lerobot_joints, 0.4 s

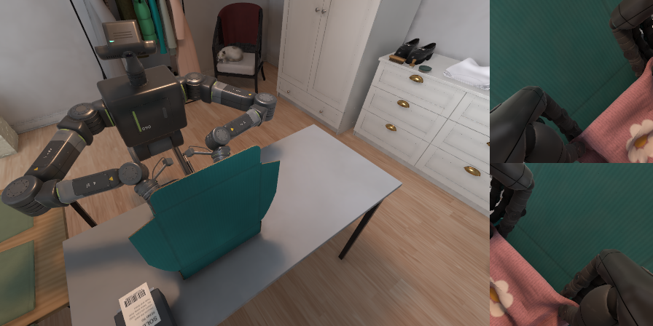R joints 88 43 -79 115 36 -63 63, 572 -86 118, 31 13 -94, 90 28 34, 2, tips 15 32 124, 22 49 125, 2 49 127, -13 47 122, -28 49 109. L joints 89 39 -81 114 34 -64 67, 573 58 119, 32 -14 -94, -89 28 -35, 2, tips 16 -31 124, 21 -49 125, 8 -49 126, -12 -47 121, -28 -49 109. Torso joints 190. Base. Camera 1006 -141 782, -59 39 -71, 56 83 -1
{"right_j1.pos": 87.5, "right_j2.pos": 43.2, "right_j3.pos": -79.1, "right_j4.pos": 115.1, "right_j5.pos": 36.2, "right_j6.pos": -62.6, "right_j7.pos": 63.3, "right_grip.pos": 2, "right_thumb_x.pos": 14.7, "right_thumb_y.pos": 32.1, "right_thumb_z.pos": 124.0, "right_index_x.pos": 22.0, "right_index_y.pos": 49.0, "right_index_z.pos": 125.2, "right_middle_x.pos": 1.8, "right_middle_y.pos": 49.0, "right_middle_z.pos": 126.7, "right_ring_x.pos": -12.8, "right_ring_y.pos": 47.4, "right_ring_z.pos": 121.7, "right_little_x.pos": -27.6, "right_little_y.pos": 48.9, "right_little_z.pos": 109.3, "left_j1.pos": 89.1, "left_j2.pos": 39.1, "left_j3.pos": -81.3, "left_j4.pos": 113.9, "left_j5.pos": 34.5, "left_j6.pos": -63.8, "left_j7.pos": 66.8, "left_grip.pos": 3, "left_thumb_x.pos": 15.9, "left_thumb_y.pos": -31.2, "left_thumb_z.pos": 123.9, "left_index_x.pos": 20.5, "left_index_y.pos": -48.6, "left_index_z.pos": 125.1, "left_middle_x.pos": 8.2, "left_middle_y.pos": -48.7, "left_middle_z.pos": 126.2, "left_ring_x.pos": -12.4, "left_ring_y.pos": -47.1, "left_ring_z.pos": 121.4, "left_little_x.pos": -27.6, "left_little_y.pos": -49.1, "left_little_z.pos": 109.2, "t1.pos": 189.7, "forward.pos": 0.0, "left.pos": 0.0, "turn_left.pos": 0.0}

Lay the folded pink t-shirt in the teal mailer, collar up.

{"right_j1.pos": 86.1, "right_j2.pos": 43.2, "right_j3.pos": -79.4, "right_j4.pos": 114.7, "right_j5.pos": 33.8, "right_j6.pos": -61.3, "right_j7.pos": 63.9, "right_grip.pos": 0, "right_thumb_x.pos": 17.9, "right_thumb_y.pos": 61.1, "right_thumb_z.pos": 112.4, "right_index_x.pos": 18.7, "right_index_y.pos": 31.6, "right_index_z.pos": 118.0, "right_middle_x.pos": 4.6, "right_middle_y.pos": 39.1, "right_middle_z.pos": 121.2, "right_ring_x.pos": -12.7, "right_ring_y.pos": 47.8, "right_ring_z.pos": 121.7, "right_little_x.pos": -27.6, "right_little_y.pos": 48.9, "right_little_z.pos": 109.3, "left_j1.pos": 87.9, "left_j2.pos": 39.0, "left_j3.pos": -81.7, "left_j4.pos": 113.5, "left_j5.pos": 32.1, "left_j6.pos": -63.0, "left_j7.pos": 67.2, "left_grip.pos": 0, "left_thumb_x.pos": 18.3, "left_thumb_y.pos": -59.4, "left_thumb_z.pos": 112.8, "left_index_x.pos": 19.2, "left_index_y.pos": -31.9, "left_index_z.pos": 117.1, "left_middle_x.pos": 4.9, "left_middle_y.pos": -38.9, "left_middle_z.pos": 120.3, "left_ring_x.pos": -12.4, "left_ring_y.pos": -47.0, "left_ring_z.pos": 121.4, "left_little_x.pos": -27.0, "left_little_y.pos": -48.7, "left_little_z.pos": 109.1, "t1.pos": 189.7, "forward.pos": -0.1, "left.pos": 0.2, "turn_left.pos": 0.0}
